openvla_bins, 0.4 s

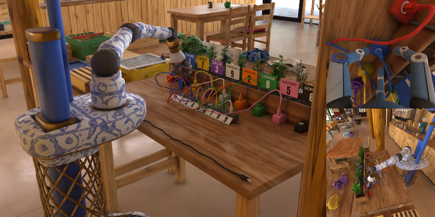R 109 -197 2082, 28 81 52, 77 -51 38, 64, tips 0 -40 146, 35 20 147, -35 20 147. Base. Camera 1505, -4 -92 -38

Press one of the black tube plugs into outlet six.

95 85 82 107 118 155 116 128 128 128 128 128 128 128 128 128 128 128 128
